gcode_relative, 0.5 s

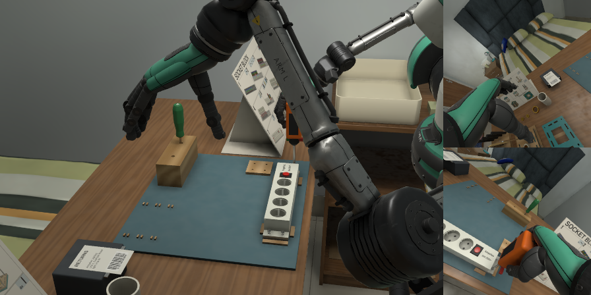R 384 -372 175, 7 5 -100, 100 0 7, 36, tips 16 15 124, 24 66 126, 7 66 126, -10 43 56, -22 42 51. L 495 300 462, 1 -1 -100, -100 0 -1, 96, tips 15 12 123, 21 -106 124, 4 -106 125, -13 -107 122, -28 -104 102. Base. Camera 287 948 775, 20 -87 -45, -98 -20 -3

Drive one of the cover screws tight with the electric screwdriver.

T1 G91 G1 X0.0 Y0.6 Z1.6 A0.0 B0.0 C0.0 S20.8
